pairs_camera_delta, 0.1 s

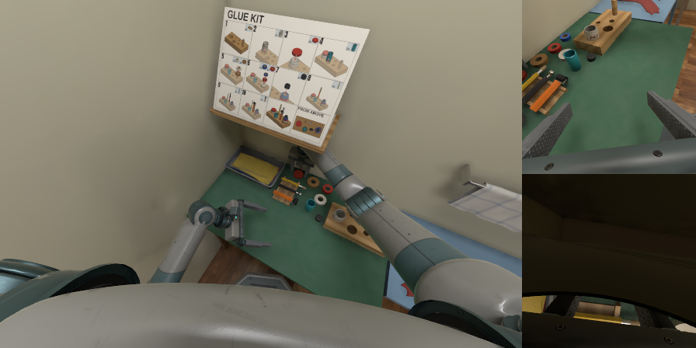R 204 -11 956, 5 50 86, 88 39 -28, 66. L 16 203 691, 76 32 57, 10 81 -58, 127. Base. Head 6 54. Camera 799, 0 -58 -81

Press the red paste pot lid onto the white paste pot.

R: position x=+1 y=+5 z=+7 | L: position x=+0 y=+0 z=+0 | base forward=+0 left=+0 turn_left=+0.0
